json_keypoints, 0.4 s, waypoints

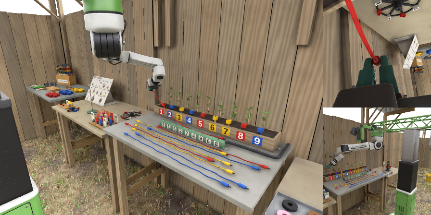R 893 372 223, 29 72 -63, -94 35 -4, 12. Base. Camera -93 -712 538, 68 67 -30, 70 -72 -2
{"arm": {"points": [857.2, 284.9, 298.1, 907.7, 366.0, 223.7, 877.5, 377.1, 222.3]}, "base": [0.0, 0.0, 0.000]}

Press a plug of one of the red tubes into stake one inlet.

{"arm": {"points": [847.0, 279.7, 306.9, 899.4, 354.7, 228.5, 880.6, 357.7, 221.4]}, "base": [0.1, 0.2, 0.000]}
